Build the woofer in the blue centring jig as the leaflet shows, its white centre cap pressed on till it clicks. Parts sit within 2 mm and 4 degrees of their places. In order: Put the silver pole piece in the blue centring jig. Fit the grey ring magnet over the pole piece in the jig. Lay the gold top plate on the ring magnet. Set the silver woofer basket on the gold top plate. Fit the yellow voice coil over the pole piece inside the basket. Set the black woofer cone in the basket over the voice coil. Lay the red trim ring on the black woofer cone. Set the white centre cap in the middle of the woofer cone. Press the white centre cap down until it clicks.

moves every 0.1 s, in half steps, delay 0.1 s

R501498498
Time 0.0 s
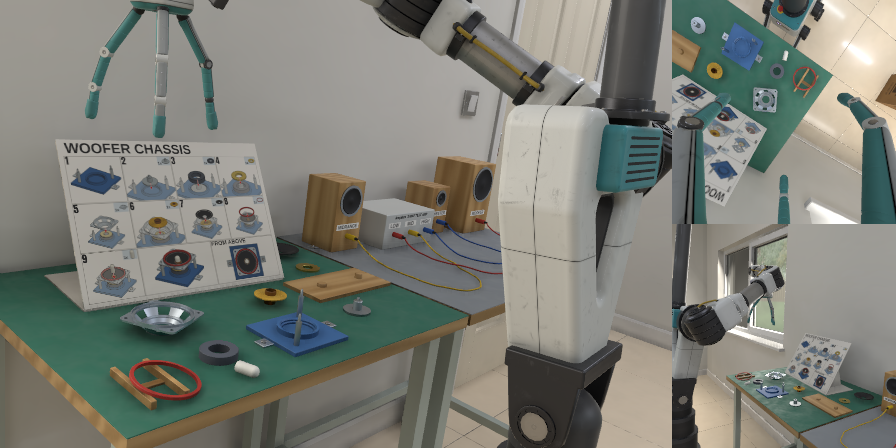C513 R441522465500600500434500425175t500404700i583548700m417548700e526467497

R511496504t500506500i495497500m505497500
R524494515t500512500i490494500m510494500
R548494534t500512500i490494500m510494500
R569498552t500511500i491495500m509495500e552486586
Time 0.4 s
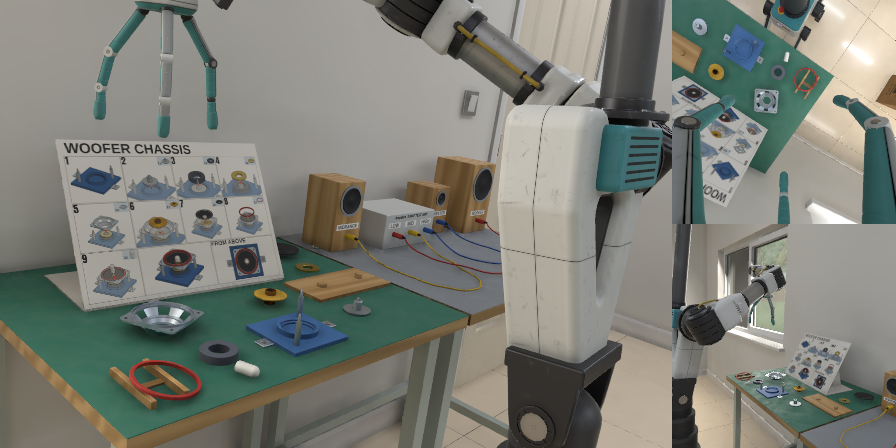C513 R443522467500600500434500425160t500413700i575543700m425543700e527467499

R587506566t500511500i490495500m510495500e569488605
R599514575t500511500i491495500m509495500e582492611
R604522579t500511500i491495500m509495500e587498609
R606528579t500511500i491494500m509494500e591504604
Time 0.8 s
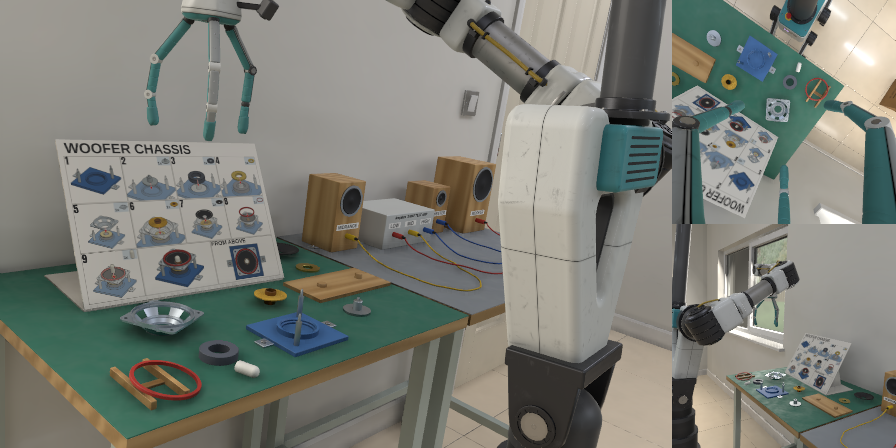C513 R457523478499600500434500425133t500428700i563537700m437537700e538464515

R604532577t500511500i491494500m509494500e591512597
R603536574t500511500i490494500m510494500e592516589
R599540573t500511500i490495500m510495500
R598546572t500511500i490495500m510495500
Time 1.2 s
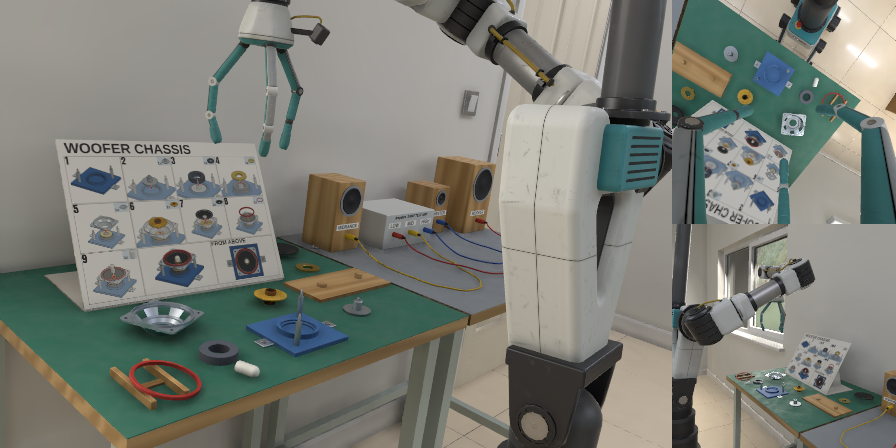C513 R475529492499600500434499425105t500443700i551529700m449529700e555465532

R596550572t500512500i490494500m510494500
R594554571t500512500i490494500m510494500e598536566
R593558568t500512500i490494500m510494500e598538560
R591564568t500512500i490494500m510494500e598542553
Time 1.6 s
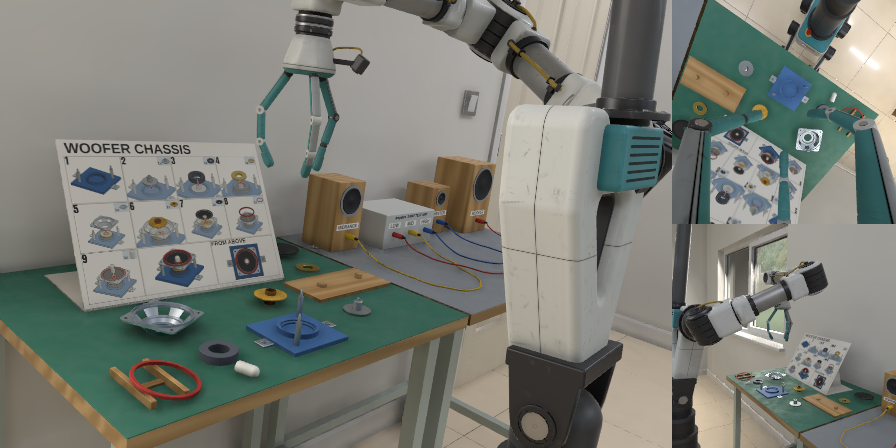C513 R491538505499600500434499425075t500458700i539522700m461522700e571470545

R588572565t500512500i489494500m511494500
R584578563t500513500i489494500m511494500
R579584559t500506500i490494500m510494500
R576588556t500504500i495497500m505497500
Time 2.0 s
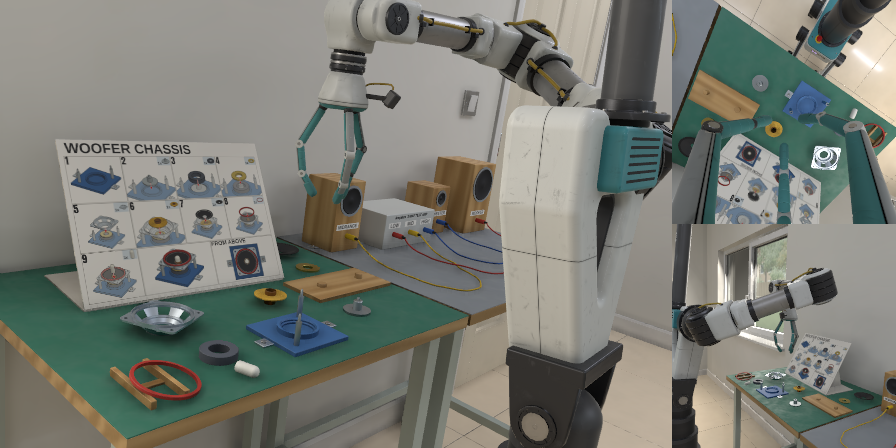C513 R506550516500600500434499425043t500474700i525515700m475515700e588478554

R569596550t500503499i498498499m502498499e577562527
R563604543t500508498i493496498m507496498e575560522
R553612537t500501500i499499500m501499500
R544618530t500498501
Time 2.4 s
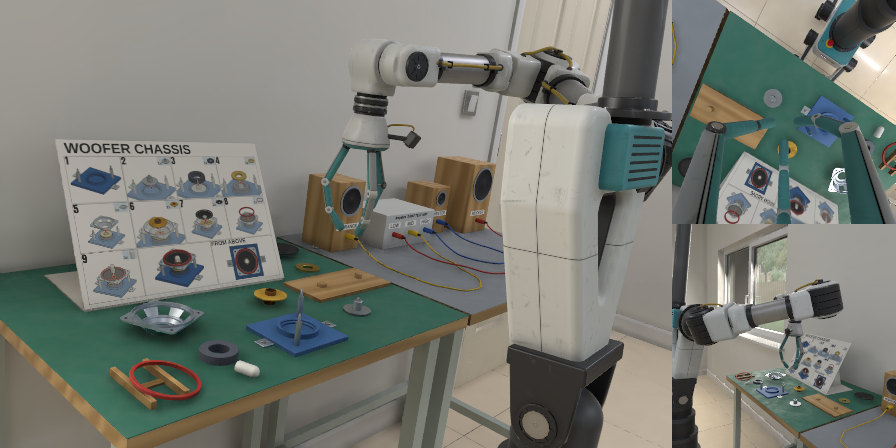C513 R518567525500600499434499425029t500480698i518510699m481510699e601488559

R533620522t500496501
R524616515i501501500m499501500e520562509
R514600507e513546507
R508578503
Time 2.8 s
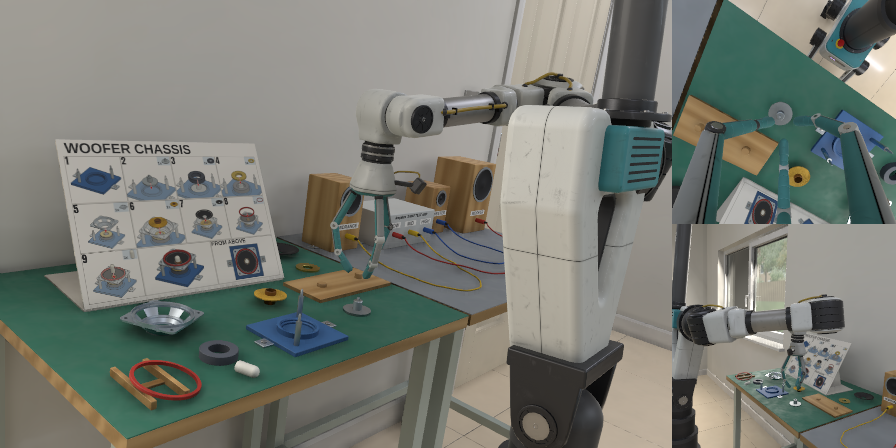C513 R523588530500600499434500425034t500477700i520512699m480512699e608499561

R503550499
hold
hold
hold
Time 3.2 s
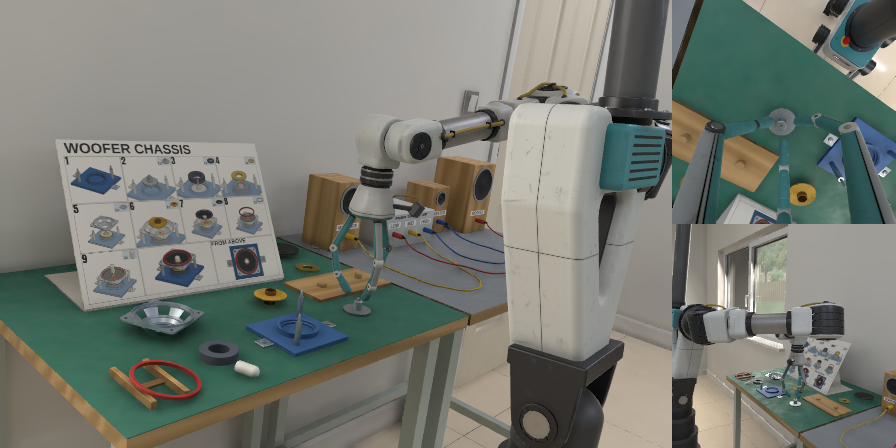C513 R524596530500600500434500425034t500477700i521512699m479512699e607504562

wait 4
R499496496
hold
hold
R501496498
hold
hold
hold
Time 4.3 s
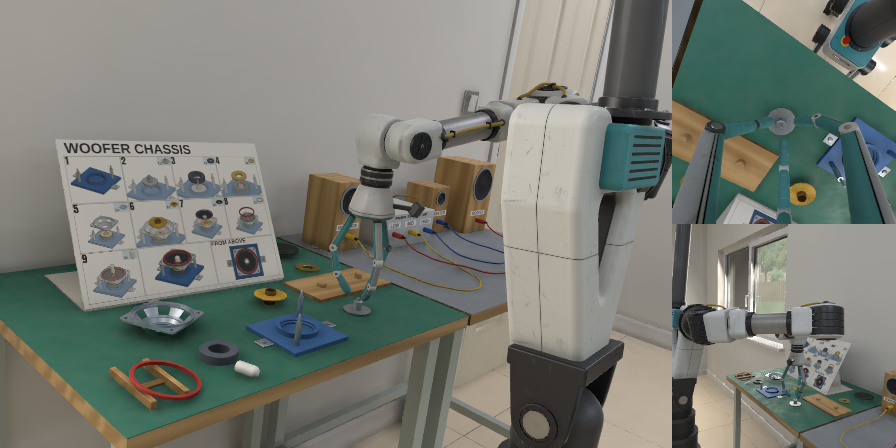C513 R524596530500600500434500425034t500477700i521512699m479512699e607504562

R499502497
R498506499
R498510499
R500510500
R500512500
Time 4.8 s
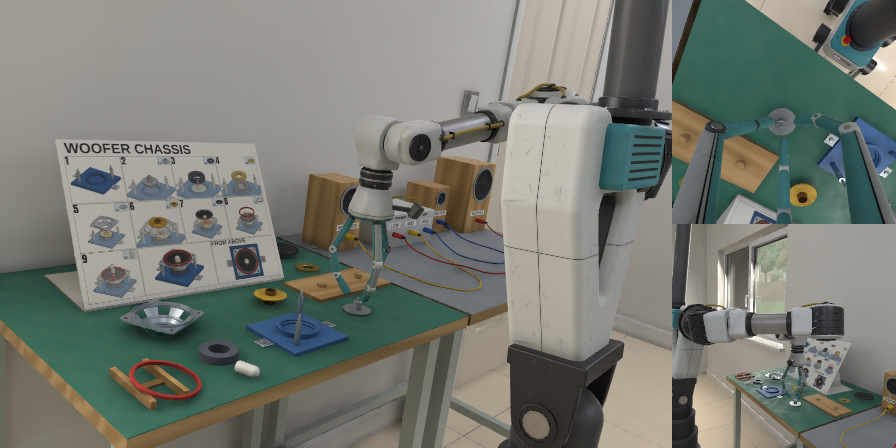C513 R524597530500600500434500425034t500477700i521512699m479512699e607505562

R501512498
R501512498
R499510497
R499510497
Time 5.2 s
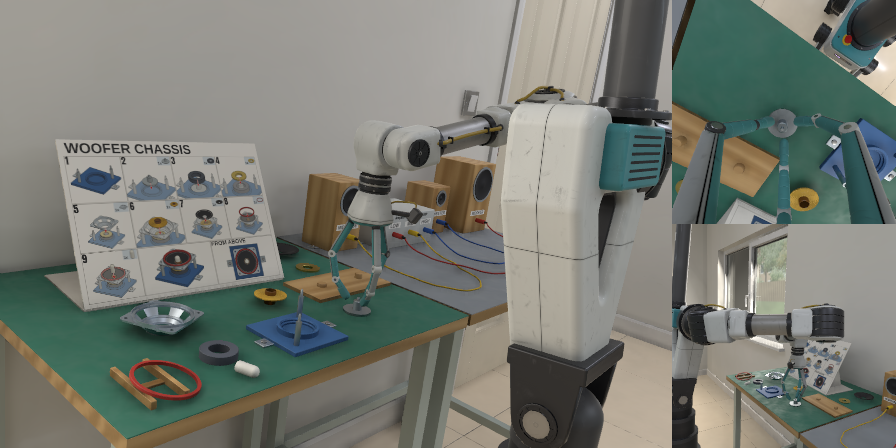C513 R524600530500600500434500425034t500477700i521512699m479512699e607506562

R499510497
R501510496
R501510496
R501510496
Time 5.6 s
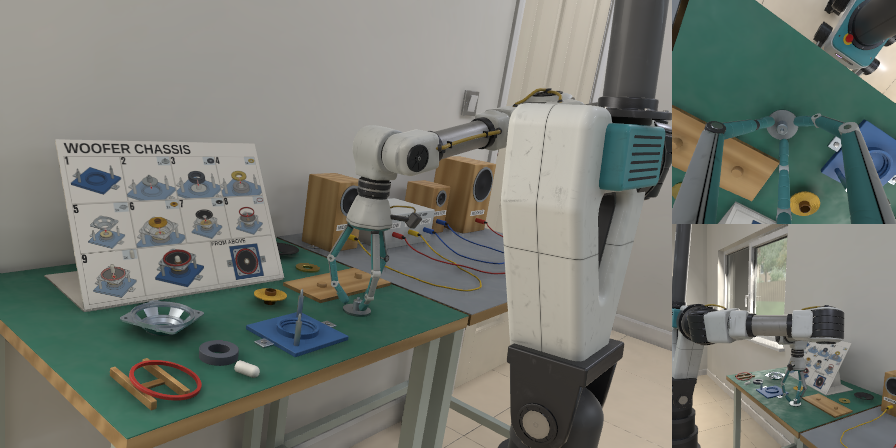C513 R524602530500600500434500425034t500477700i521512699m479512699e607507562

R501512498
R499512497
R499512497
R501498498
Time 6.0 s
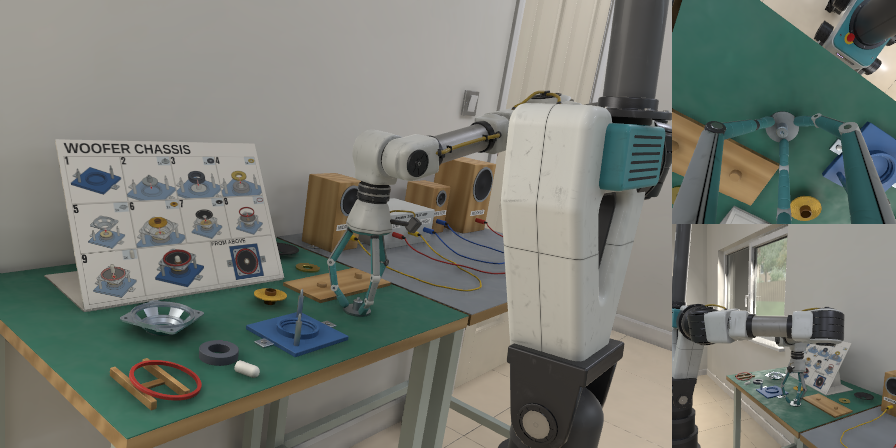C513 R524604530500600500434500425034t500477699i521512699m480512699e606508562

hold
hold
Ri499500501m500500501
hold
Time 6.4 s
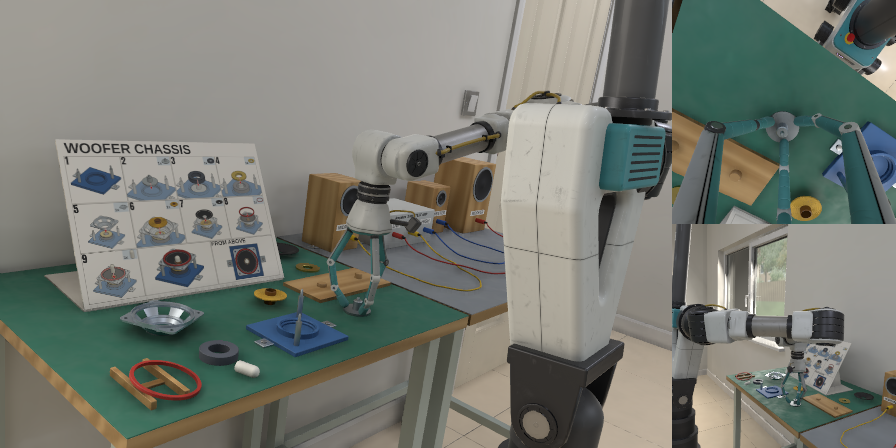C513 R524603530500600500434500425034t500477699i521512699m480512699e606508562

hold
R499496496
Rt500503500i497498500m503498500
Rt500505500i495497500m505497500
R501496498t500505500i495497500m505497500
R501496498t500505500i495497500m505497500
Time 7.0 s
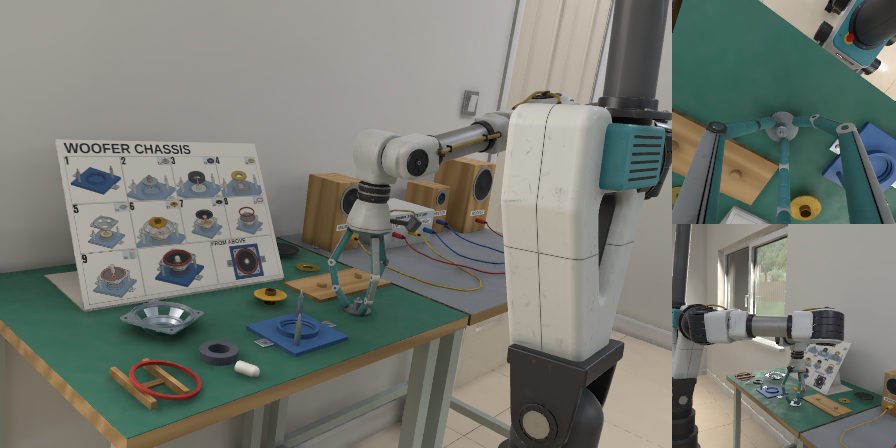C513 R524603530500600500434500425028t500479699i518510700m482510700e606508562

Rt500505500i495497500m505497500
Rt500505500i495497500m505497500
Rt500501500i495497500m501499500
Ri495497499
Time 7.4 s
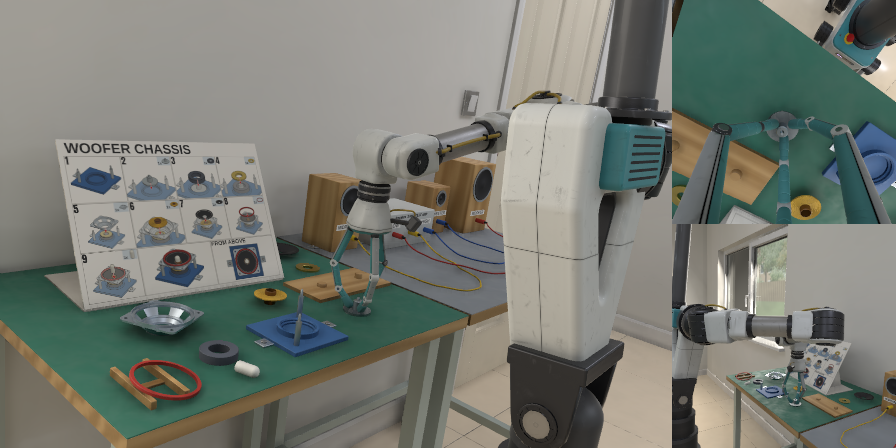C513 R524603530500600500434500425016t500484700i511507700m487507700e607508562

Rt500502499i498499499m503498499
Rt500508498i493496497m510494497
Rt500512496i488493495m515491494
Ri487493495
Rm514491494
Ri487492494
